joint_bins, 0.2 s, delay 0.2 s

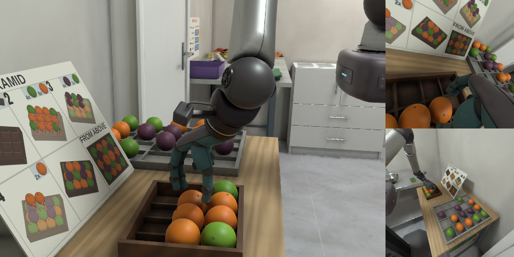R joints -29 61 27 100 98 -61 -27, 429 271 906, 0 0 -100, 75 -66 0, 60, tips 15 9 125, 24 85 126, 6 85 125, -10 40 66, -21 39 60. Torso joints 830. Base. Camera 306 929 1205, 18 -95 -27, -98 -19 1

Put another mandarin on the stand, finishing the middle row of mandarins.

145 119 120 146 114 142 132 173 128 128 128 128 128 128 128 128 128 128 128 128 128 128 128 128 128 128 128
